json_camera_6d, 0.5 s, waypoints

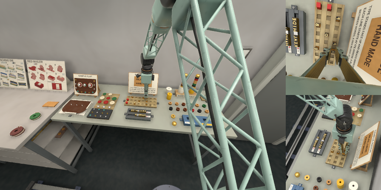R 31 -1 925, 0 76 65, 11 -64 76, 16. Camera 660, 0 -76 -65
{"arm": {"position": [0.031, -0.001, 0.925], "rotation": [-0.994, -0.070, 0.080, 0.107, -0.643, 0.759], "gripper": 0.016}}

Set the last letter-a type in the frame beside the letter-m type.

{"arm": {"position": [-0.012, 0.033, 0.849], "rotation": [-0.995, -0.065, 0.080, 0.103, -0.642, 0.760], "gripper": 0.014}}
